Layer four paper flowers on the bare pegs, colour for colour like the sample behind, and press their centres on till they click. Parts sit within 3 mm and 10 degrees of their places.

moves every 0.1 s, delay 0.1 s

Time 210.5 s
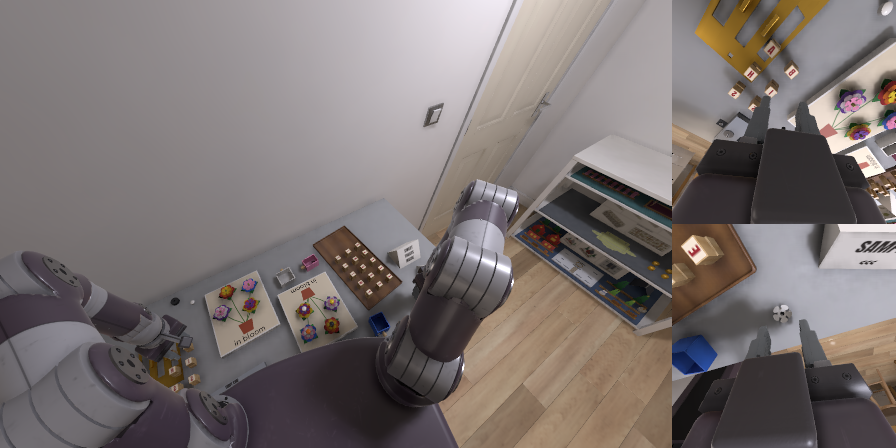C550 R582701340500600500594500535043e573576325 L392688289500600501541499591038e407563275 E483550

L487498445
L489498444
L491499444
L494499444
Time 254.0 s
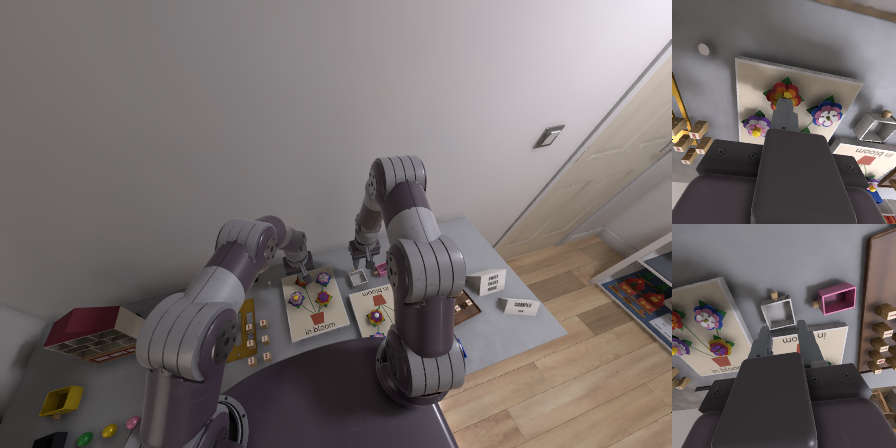C549 R529687363500600500597500526038e532567335 L475698354500600501596500527000e464585314 E483550

L499510499
L499503499
L500502499
L500502499
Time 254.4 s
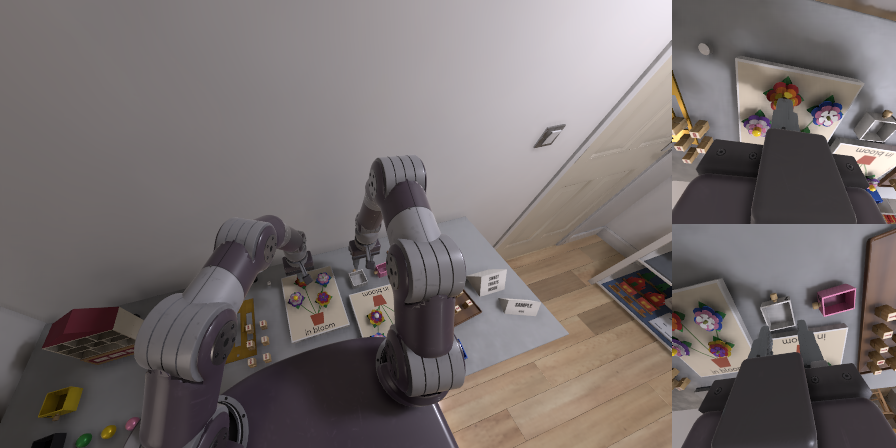C550 R529687362500600500597500526038e532566333 L475697353500600500596500527000e464584312 E483550

hold
hold
R500499499500500500492 L498489498
R498500499 L494478495
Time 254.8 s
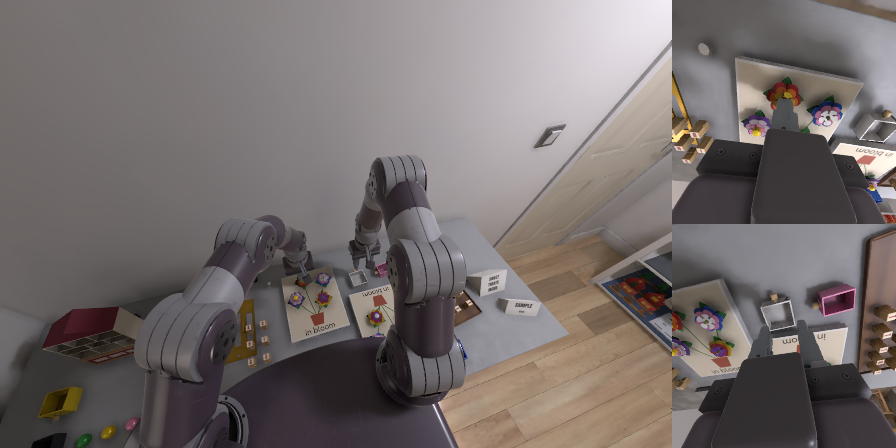C550 R529687362500600500597500526030e532566333 L474696352500600500596500527000e464583311 E483550

R487499498 L481477484
R473499496 L467484471
R458500495 L459491465
R448501495 L457496464
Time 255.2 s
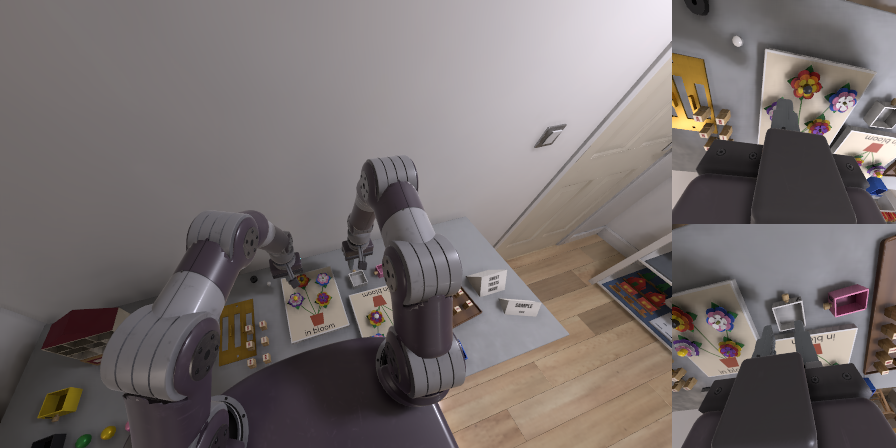C550 R518687361500600500597500526030e524567332 L462689343501600501596499527000e456572305 E483550

R445501495 L457499463
R445501495 L457500463
R444501495 L457499462
R444501494 L458499462
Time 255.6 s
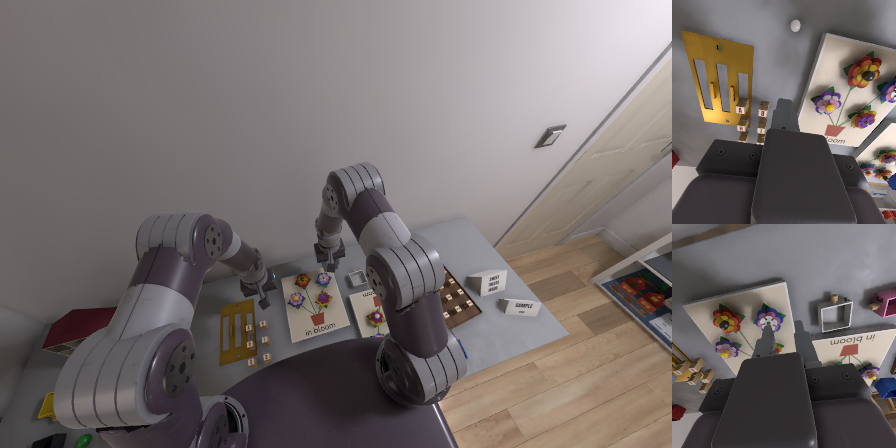C550 R494688360501600500597499526030e510570329 L444688327501600500596499527000e445566299 E483550

R444501495 L458499462
R444501495 L458499462
R444501495 L459499461
R445502495 L459499461
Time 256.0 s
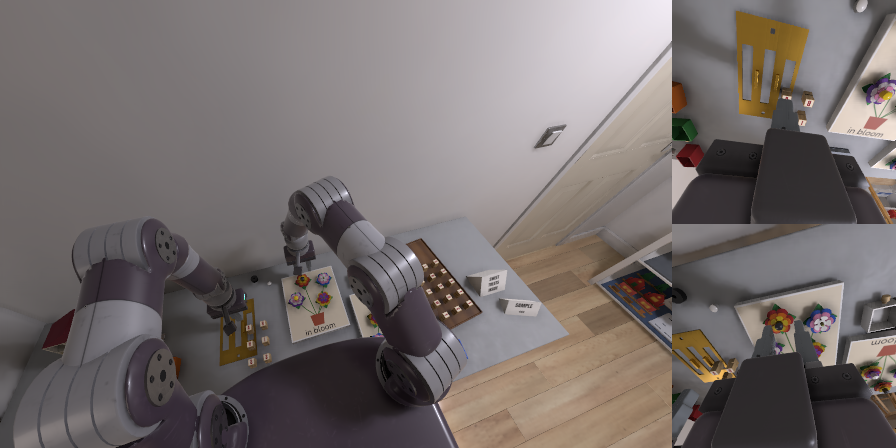C550 R470688358501600500597499526030e496576325 L425688312501600501596499527000e432564292 E483550

R445502496 L460499460
R446503496 L461499458
R453511496 L462499458
R464520496 L463499457
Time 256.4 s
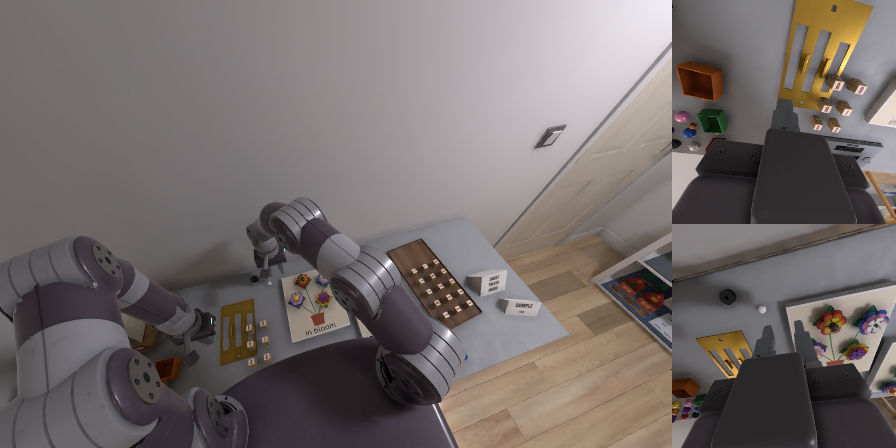C550 R447691357501600500597499526030e485588322 L408688295501600501596498527000e419562281 E483550

R479524498 L464499456499500502500
R492523500 L465498456
R500514500 L467498455
L467499454
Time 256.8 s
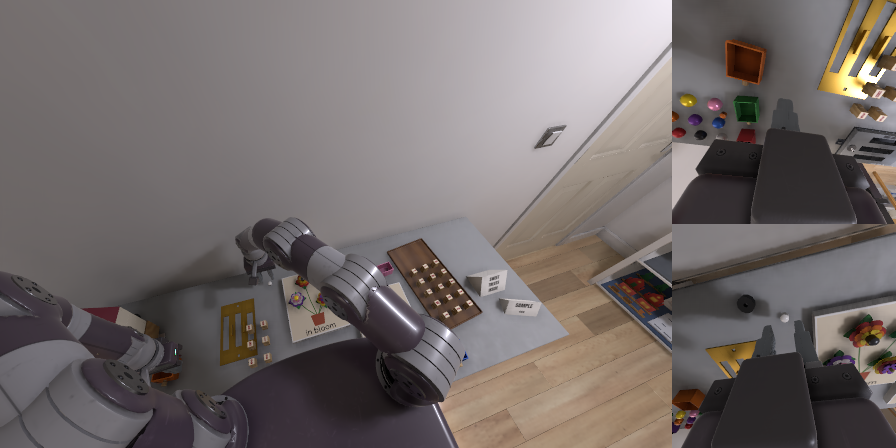C550 R441700357500600500597500526030e482598322 L393687277501600501596499527000e408562267 E483550

L466499453
R501499500 L467498453
L470498456
L473498459
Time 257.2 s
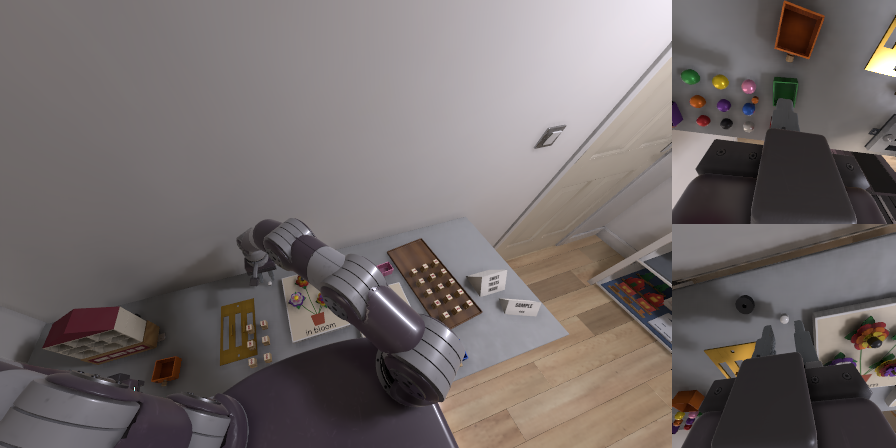C550 R441700357500600500597500526030e482598322 L378687258501600501596499527000e400563253 E483550

L479499466
L486499475
L492499486
hold
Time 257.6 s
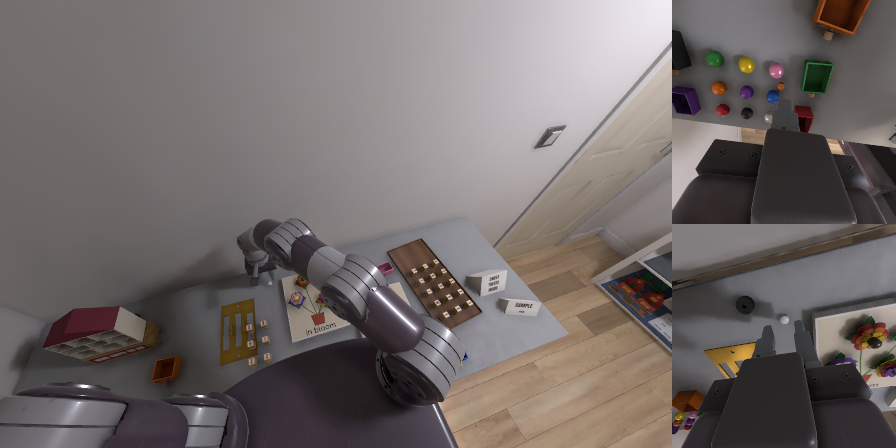C550 R442700357500600500597500526030e482598322 L371687248500600501596499527000e398564246 E483550

hold
hold
hold
hold
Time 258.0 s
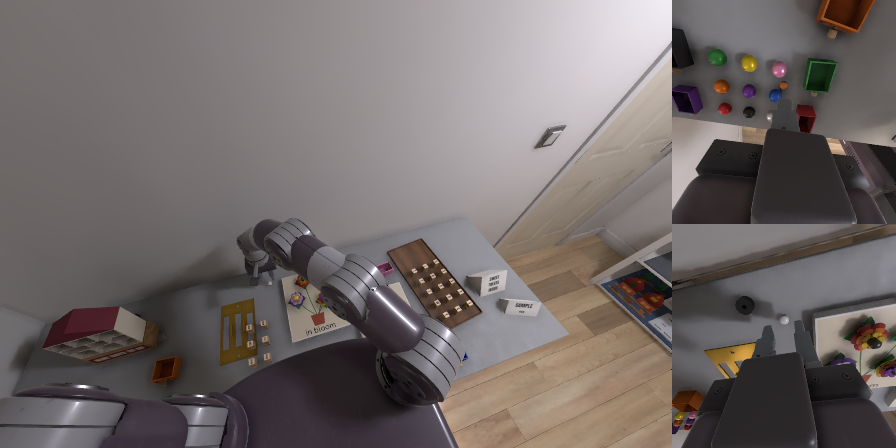C550 R442700357500600500597500526030e482598322 L371687248500600500596500527000e398564246 E483550

R502498499 L502499500
hold
hold
hold
R501511499
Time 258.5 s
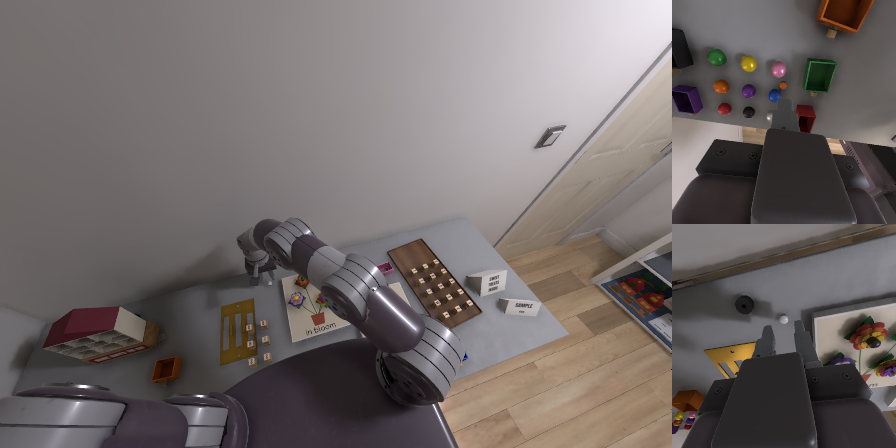C550 R442700357500600500597500526030e482598322 L371687248500600500596500527000e398564246 E483550

R502521499
R502520499
R501514499
R501510499 L502499499
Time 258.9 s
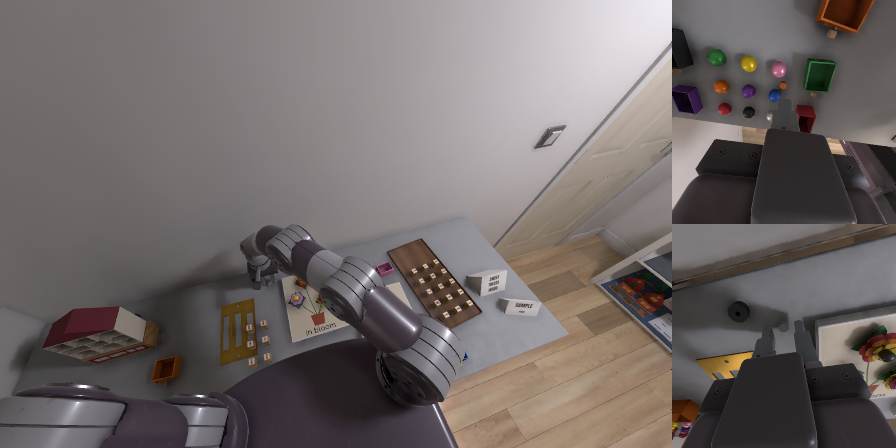C550 R442708357500600500597500526030e481605322 L371687248500600500596500527000e398564246 E483550

R501506499
R501502500
hold
hold
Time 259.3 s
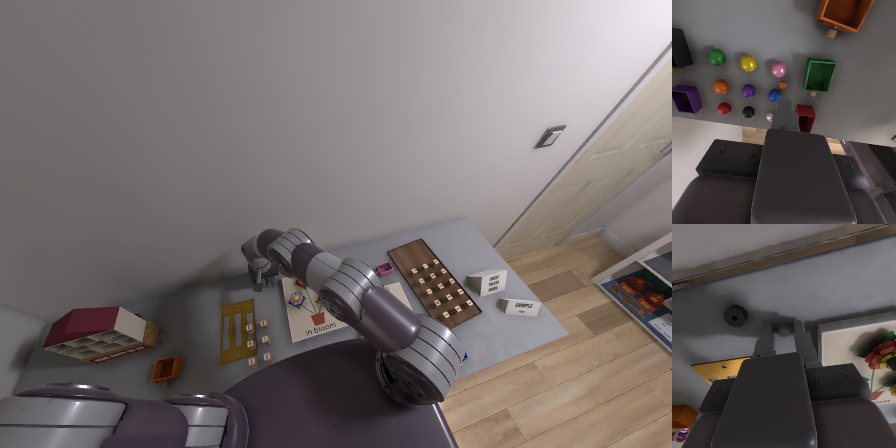C550 R442710357500600500597500526030e481607322 L371687248500600500596500527000e398564246 E483550

hold
R502499499501500500470
hold
R501499499500500500500
hold
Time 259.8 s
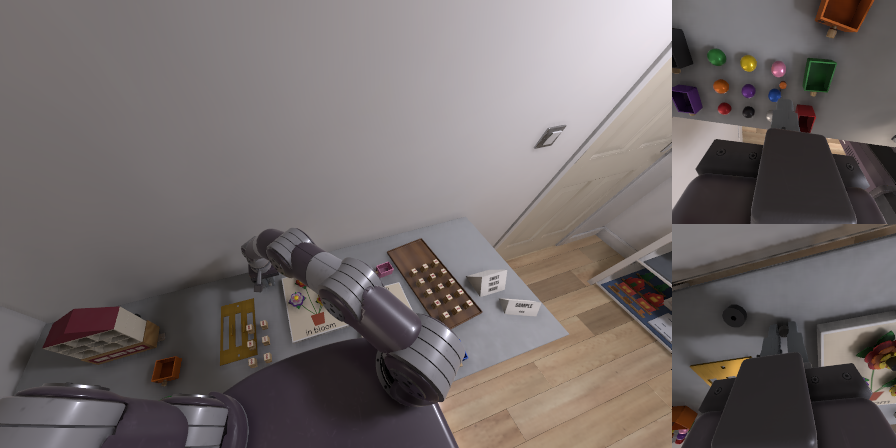C550 R442710357500600500597500526014e481607322 L371687248500600500596500527000e398564246 E483550

R501492500
R501480499
R505466498
R513455495
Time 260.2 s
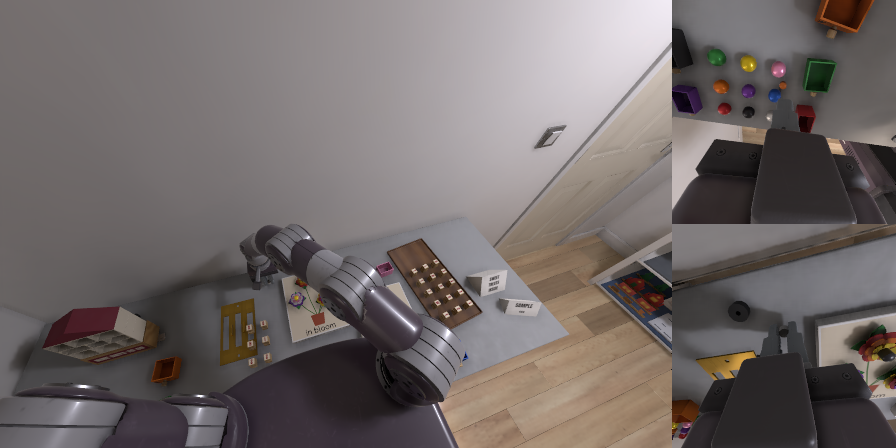C550 R443702357500600501597500526014e482599322 L371687248500600500596500527000e398564246 E483550

R526458491
R540472486
R550485483
R554493482
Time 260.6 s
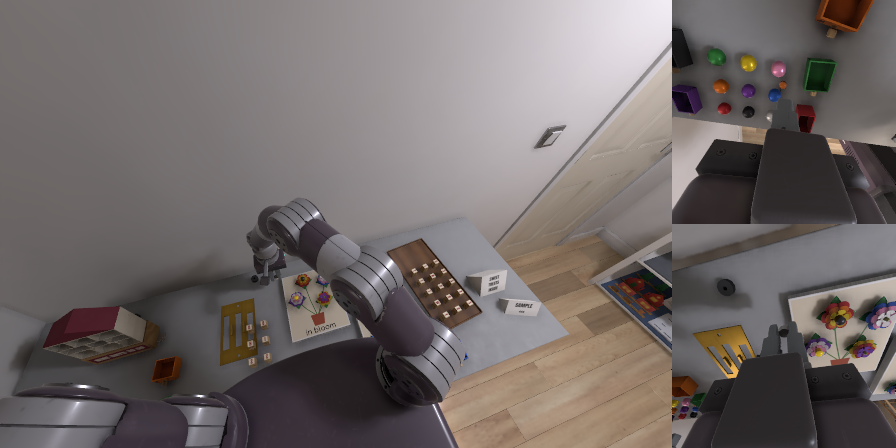C550 R458689352499600501597501526014e490578320 L371687248500600500596500527000e398564246 E483550

R554498481
R555499481
R554499482
R550499482
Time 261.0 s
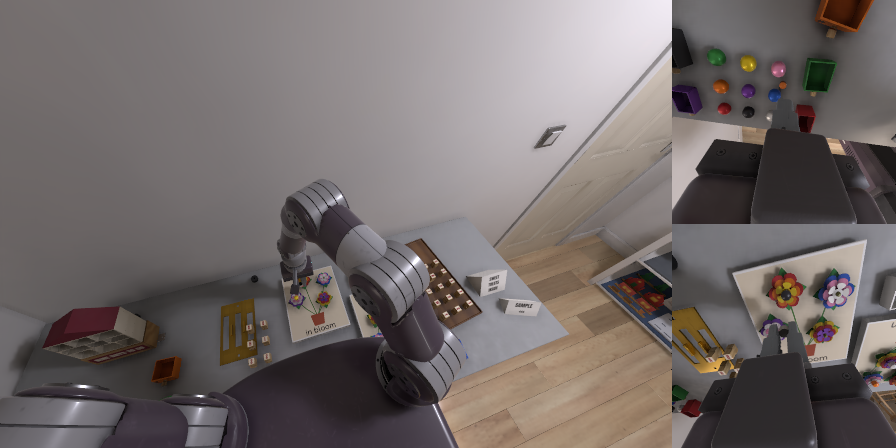C550 R480689343499600501597501526014e500569320 L371687248500600500596500527000e397564246 E483550

R542501485
R532502489
R520502493
R509501497
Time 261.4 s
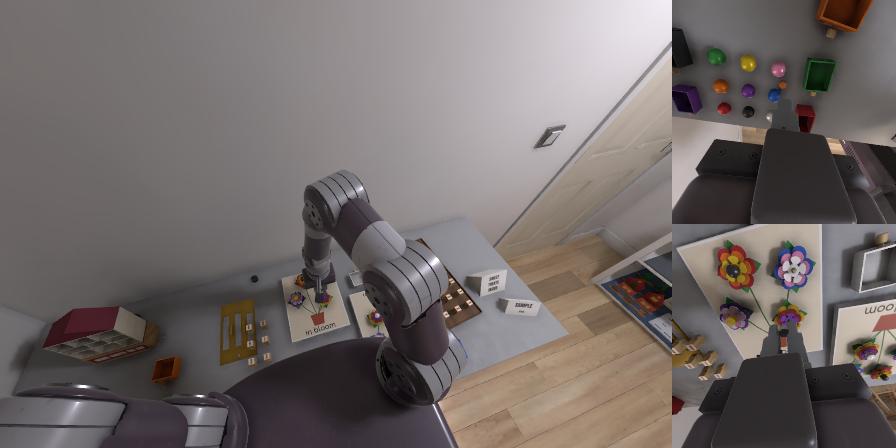C550 R493690338500600500597500526014e506566321 L371687248500600500596500527000e397564246 E483550

hold
hold
hold
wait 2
R501500500
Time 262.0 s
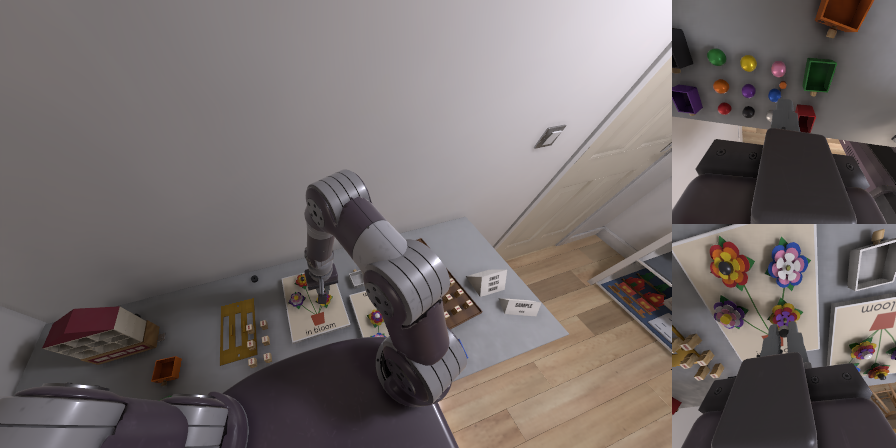C550 R494690338500600500597500526014e506566321 L371687248500600500596500527000e397564246 E483550

hold
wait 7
R502505499
R503510498
R503511498
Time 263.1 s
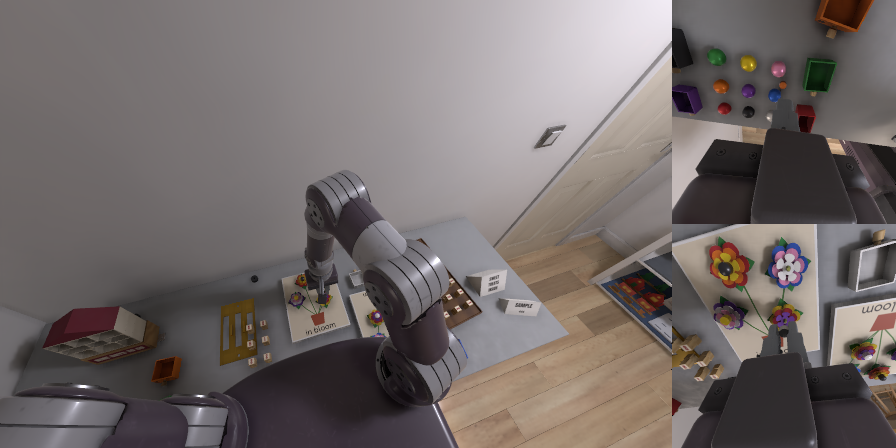C550 R494692338500600500597500526014e505568322 L371687248500600500596500527000e397564246 E483550

R502509499
R501507500
R501505500
hold
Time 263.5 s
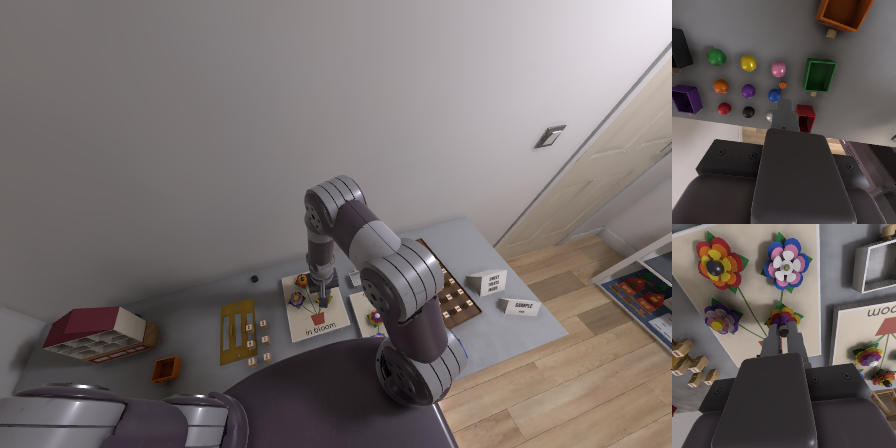C550 R495696338500600500597500526014e504572323 L371687248500600500596500527000e397564246 E483550

hold
hold
R501501499
R501502499
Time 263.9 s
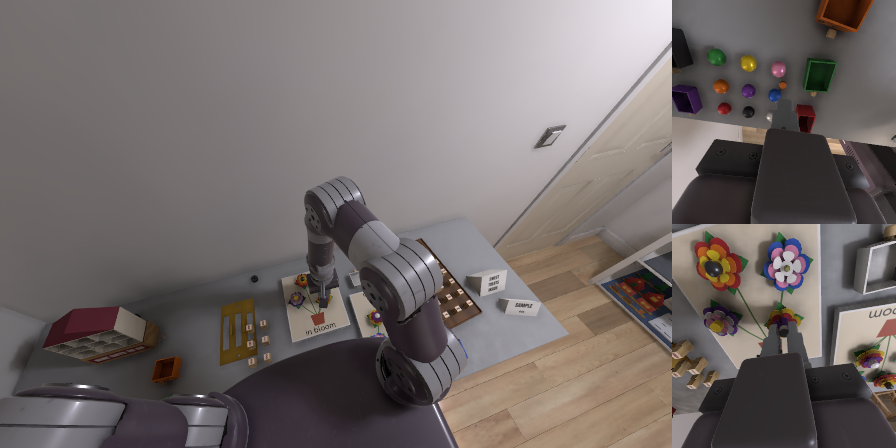C550 R495696338500600500597500526014e504572323 L371687248500600500596500527000e397564246 E483550

R501503500
R501503500
R501503499
R501504500
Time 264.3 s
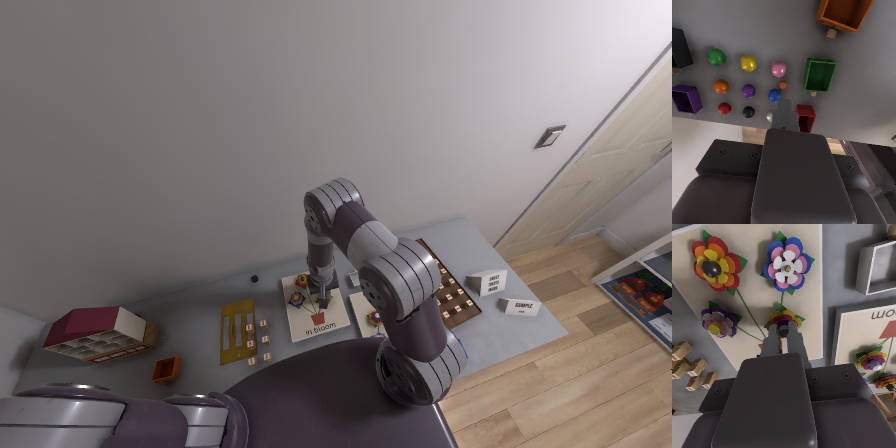C550 R495698338500600500597500526014e504573324 L371687248500600500596500527000e397564246 E483550

hold
hold
R501501500500500500510
R501501500500500500508
hold
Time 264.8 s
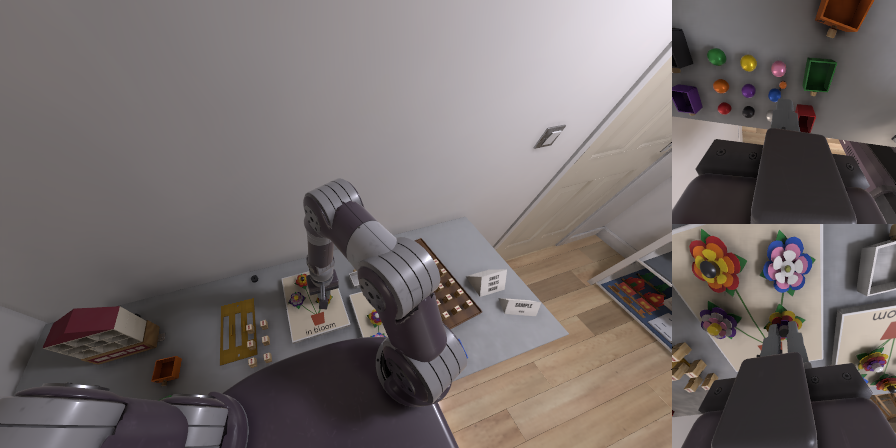C550 R494698338500600500597500526023e504574324 L371687248500600500596500527000e397564246 E483550

hold
R501498499
R501496499
R501493499
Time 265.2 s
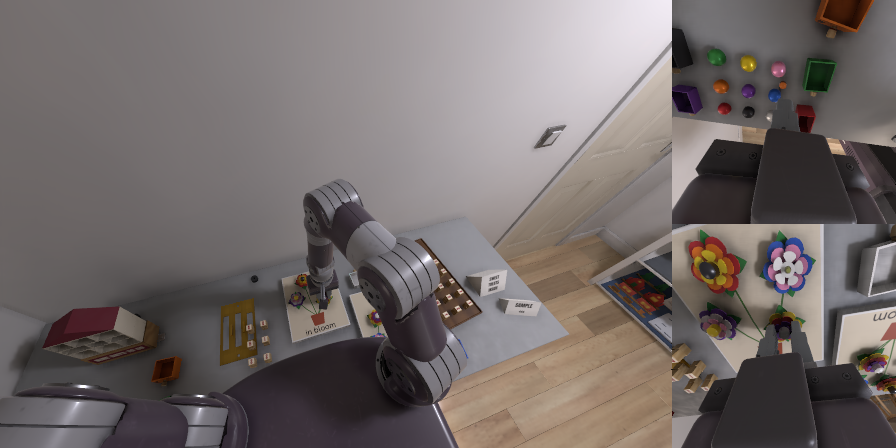C550 R494698338500600500597500526022e504573324 L371687248500600500596500527000e397564246 E483550

R502492499
R502493499
hold
R501498500
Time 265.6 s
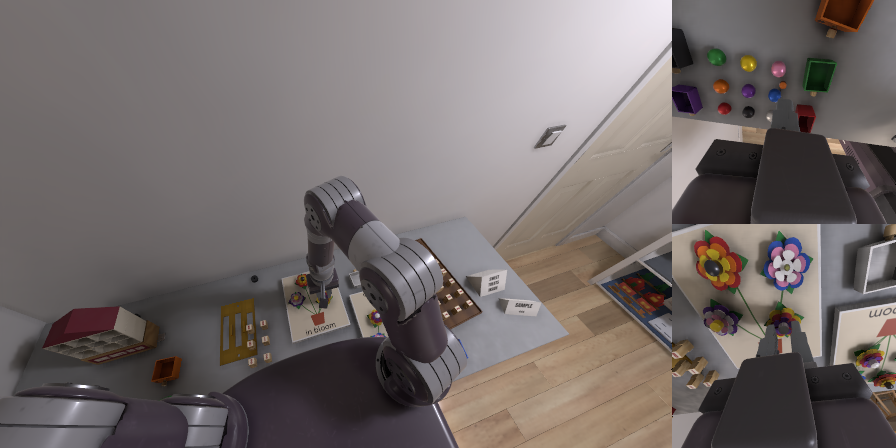C550 R495696338500600500597500526022e505571323 L371687248500600500596500527000e397564246 E483550

hold
hold
R501500499500500500478
hold
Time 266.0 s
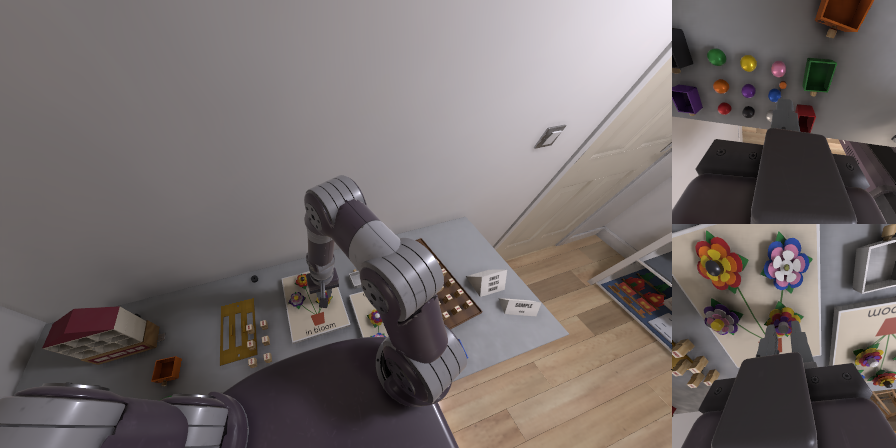C550 R495696338500600500597500526005e505571323 L371687248500600500596500527000e397564246 E483550

hold
R501499500
hold
R501502500
R501505500
R501504499
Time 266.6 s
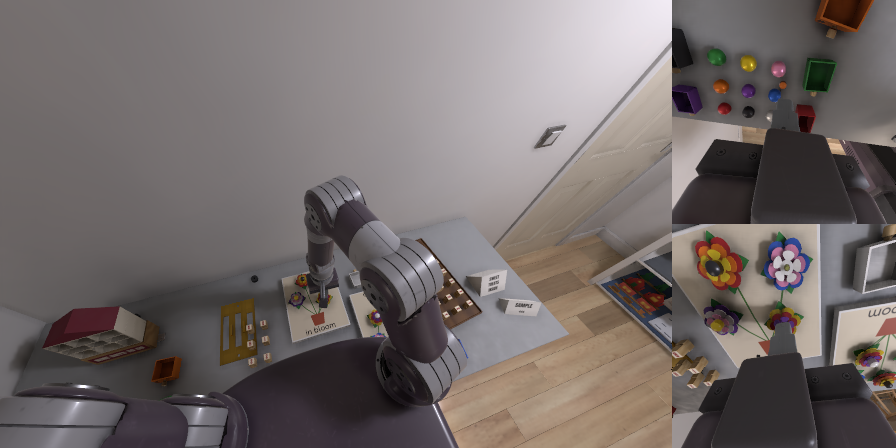C550 R495696338500600500597500526000e504572323 L371687248500600500596500527000e397564246 E483550

hold
hold
R501505499
R501507499
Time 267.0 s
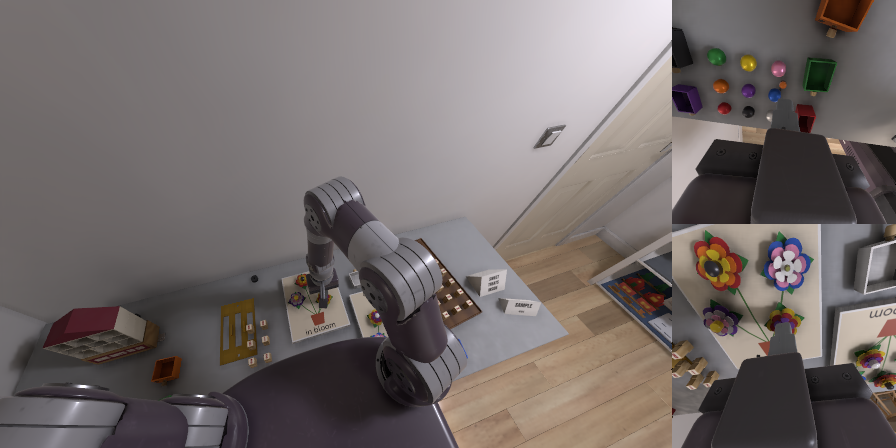C550 R494696338500600500597500526000e504572324 L371687248500600500596500527000e397564246 E483550

R502510499
R502512499
R502513499
R502512499
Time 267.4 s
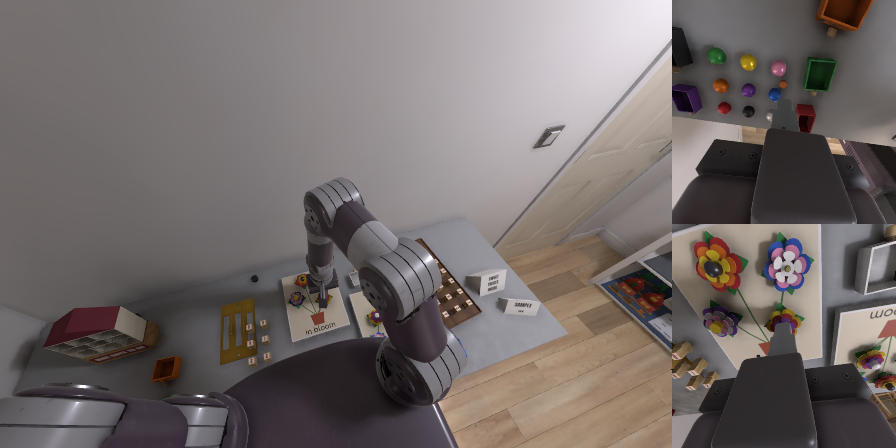C549 R494697339500600501597500526000e504573325 L371687248500600501596500527000e397565247 E483550

R502507499
R501502499
R501501499
hold
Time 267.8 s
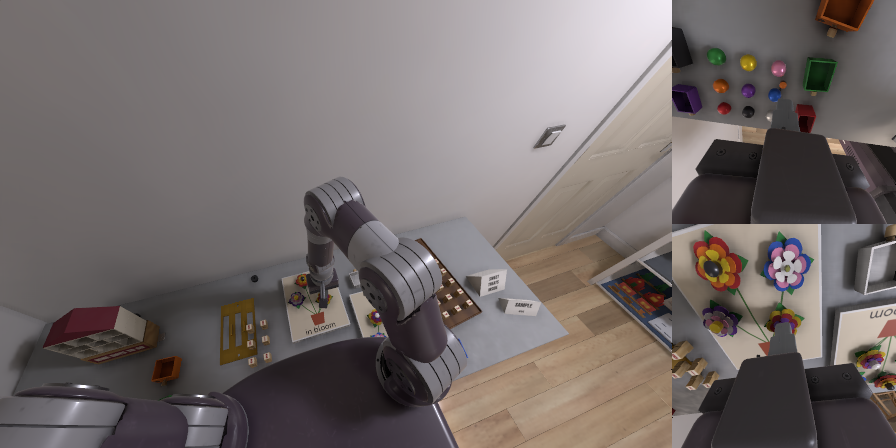C550 R494696338500600500597500526000e504572323 L371687248500600500596500527000e397564246 E483550

hold
R502490499 L500500499500496500500
R506480500 L500502499500491500500
R521480503 L499504499500486500500
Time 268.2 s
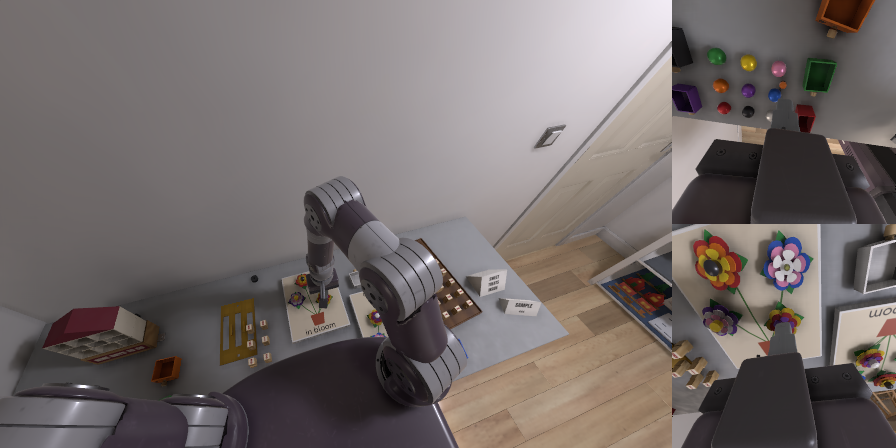C550 R495694338500600500597500526000e506568322 L371687248500600500595500531000e397565246 E483550

R538485504 L499505498500482500500
R547491506 L500505498500481500500
R549496506 L500505498500481500500
R549498506 L498506498500481500500
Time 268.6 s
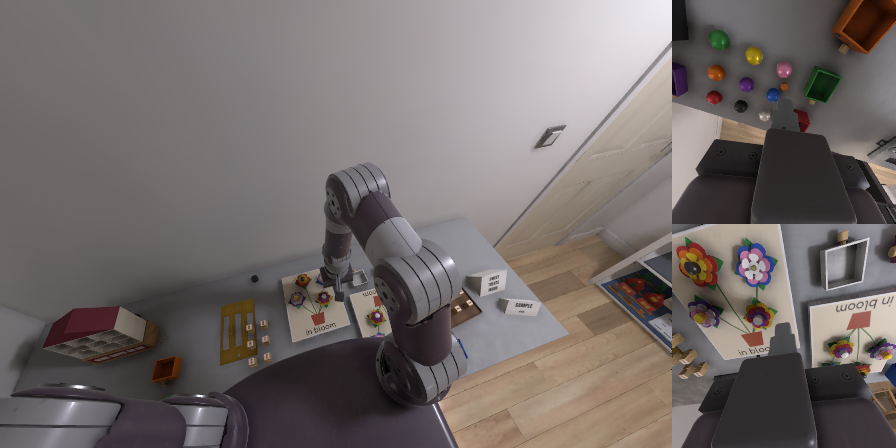C550 R511688340500600500597500526000e519563325 L370690247501600500583499555000e395567246 E483550

R549498506 L498506498500481501500
R549498507 L499506498500481501500
R549497507500500500500 L498505498500481500500
R547497506 L498505498500482500500
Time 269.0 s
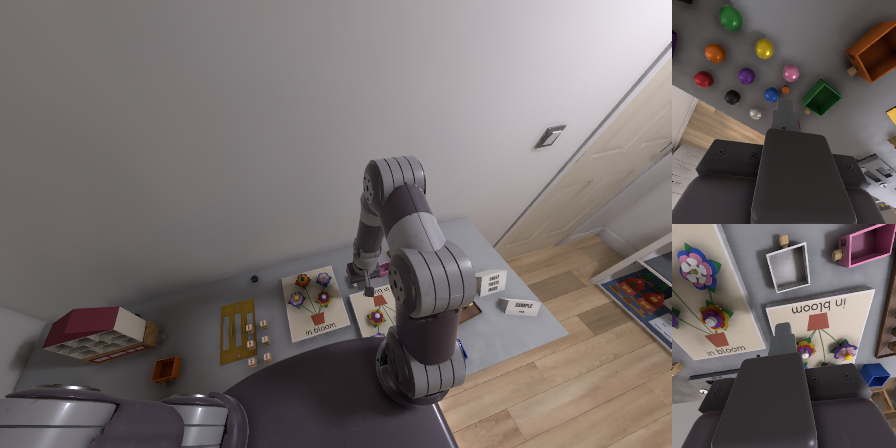C550 R532687343500600500597500526000e536562328 L369693247500600500564500577000e393570245 E483550

R543498505 L499506498500482500500
R535499504 L499506498500481500500
R525499503 L498506498500481501500
R514499502 L498505498500481501500
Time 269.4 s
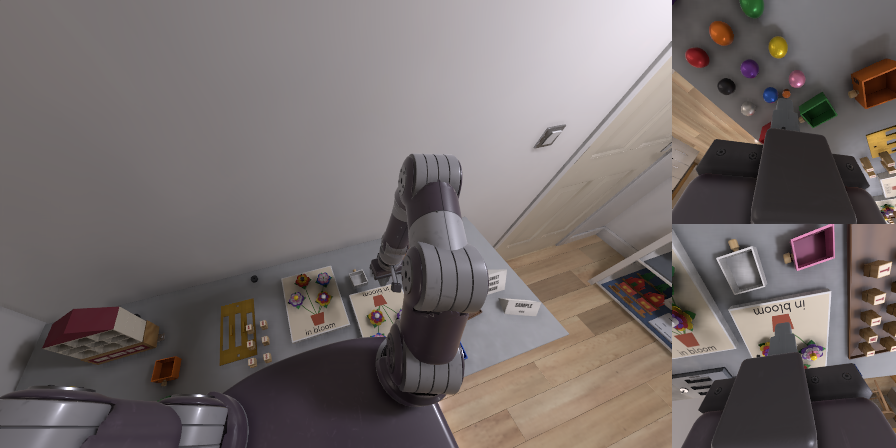C550 R548687345500600500597500526000e547562328 L368696246500600500539500592000e391573245 E483550

L498506498500481500500
L498506498500481500500
L498506498500482500500
L499505498500481500500
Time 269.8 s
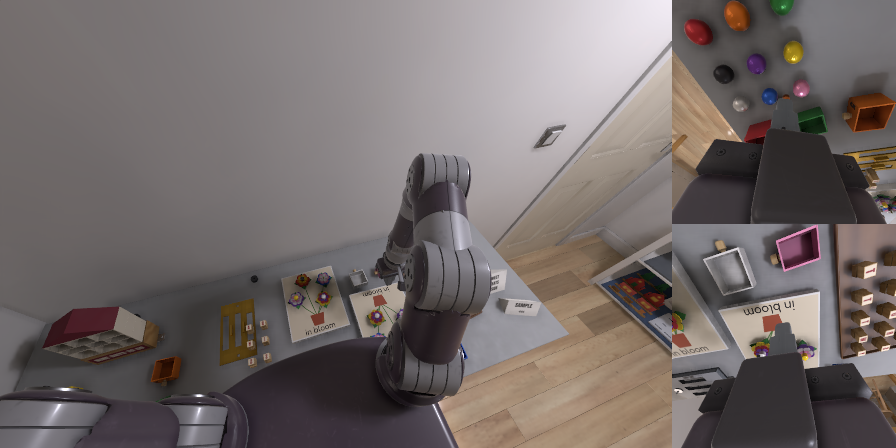C550 R550686345500600500597500526000e548562328 L367699245500600500511500599000e390575244 E483550

L499505498500481500500
L498505499500483501500
L499505499500484501500
L499504499500487500500
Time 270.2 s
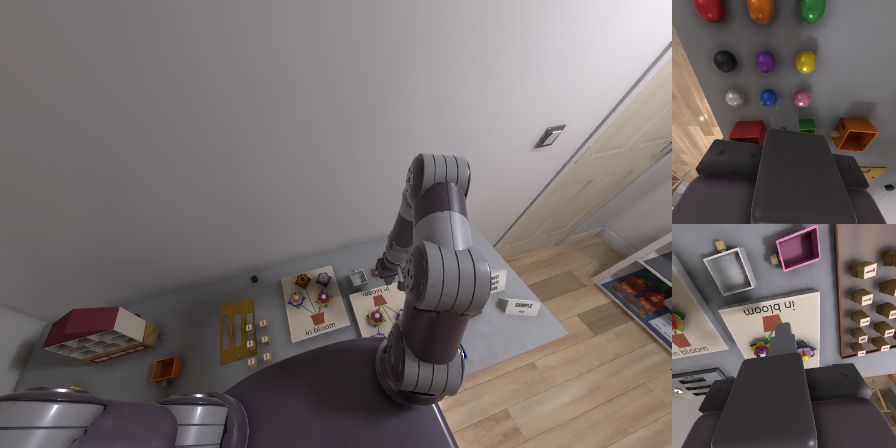C550 R550686345500600500597500526000e548562328 L366701245500600500484500599000e388578244 E483550

L499502498501491500500
L500501499501495500500
R501500499
L501499500
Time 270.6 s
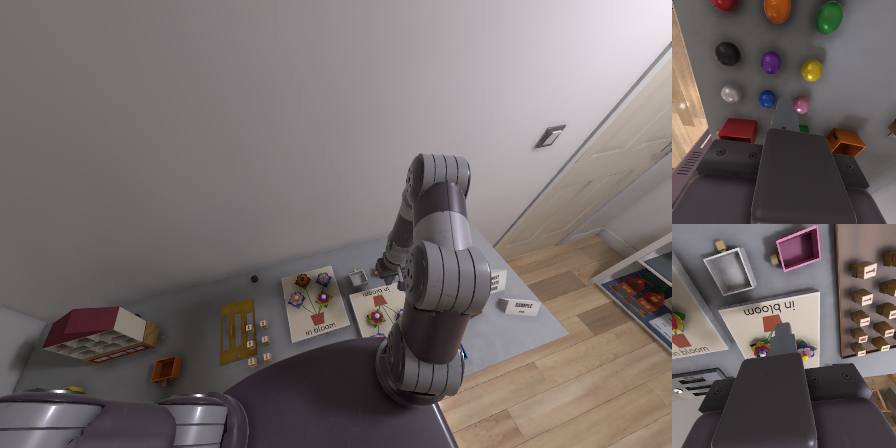C550 R550686345500600500597500526000e548562328 L365703245500600500472500596000e388579244 E483550

hold
hold
L501503501
L500508503
L500513502
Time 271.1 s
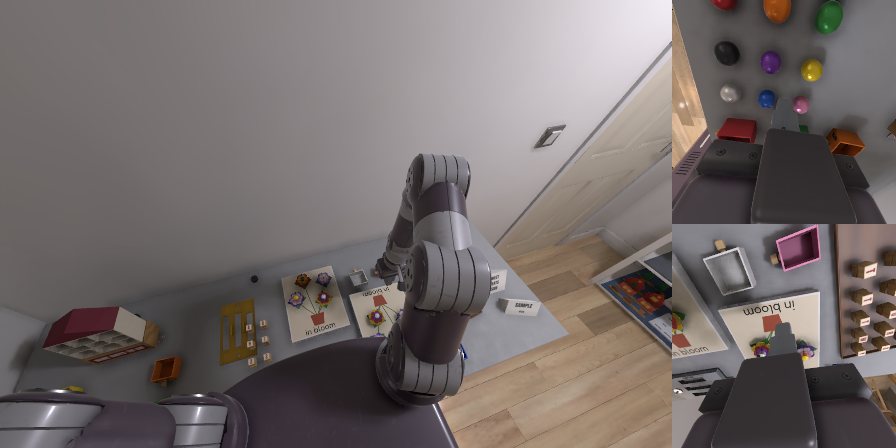C550 R550687345500600500597500526000e547562328 L365704245500600500472500596000e387580244 E483550

L500516500
L501515500
L501511500
L503506500
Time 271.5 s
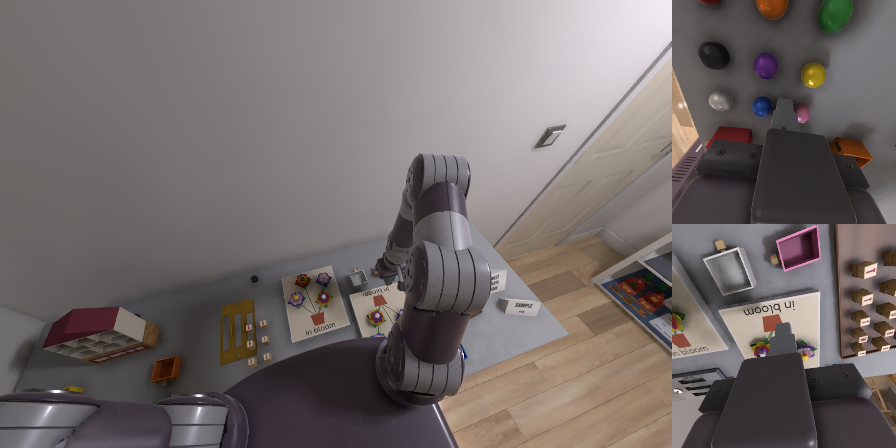C550 R550687345500600500597500526000e548562328 L365710246501600500472500596000e385586244 E483550

L504501500
L507499501
L509499502
L510499503
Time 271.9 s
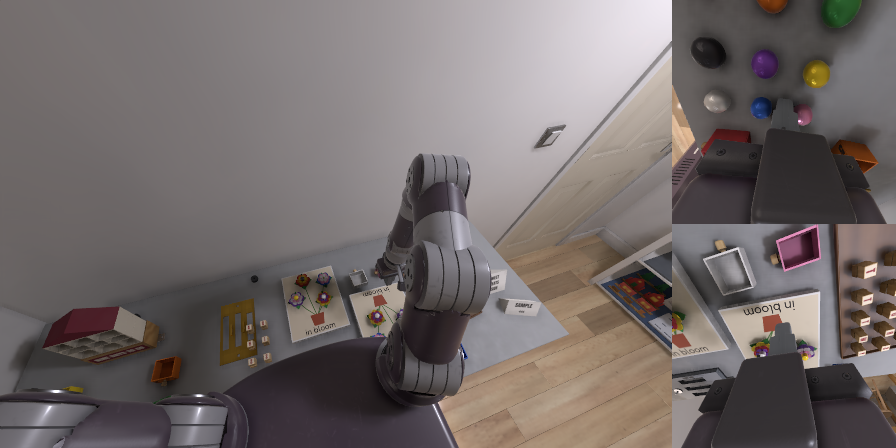C550 R550687345500600500597500526000e548562328 L367711246500600500472500596000e386586245 E483550

L509499503
L506497501
L502494500
L500484499
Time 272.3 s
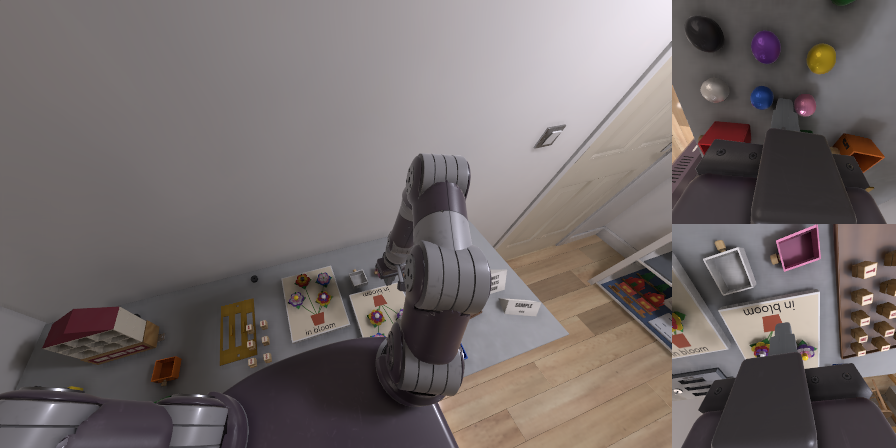C550 R550687345500600500597500526000e548562328 L370711247500600500472500596000e387585245 E483550

L500476499
L500482499
L500493500
hold
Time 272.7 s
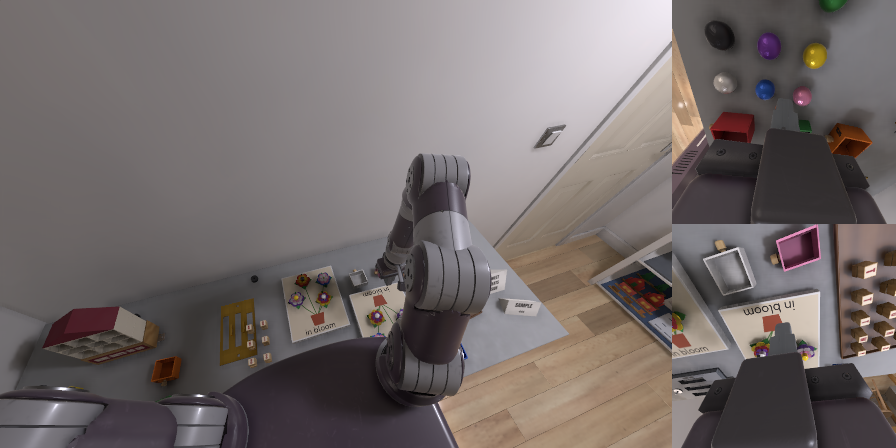C550 R550687345500600500597500526000e547562328 L369704247500600500472500596000e388579245 E483550

hold
hold
L501499499
L505499500500500500524
